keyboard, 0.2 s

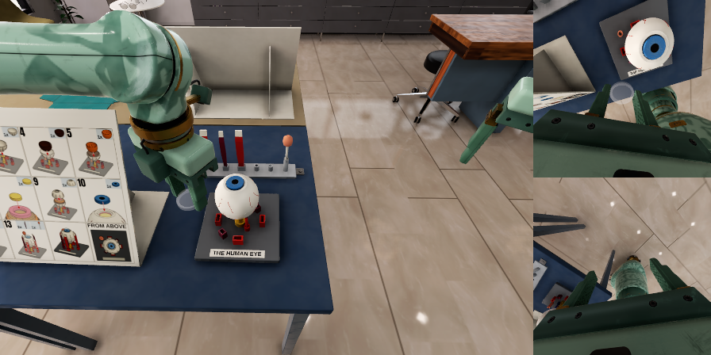R 362 269 264, 1 100 1, 81 0 -59, 93. L -125 316 250, -1 100 -1, 83 1 -56, 40. Base. Camera 489, 0 74 67, 100 0 0

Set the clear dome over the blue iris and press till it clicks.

L> d39 r6 w20 x10
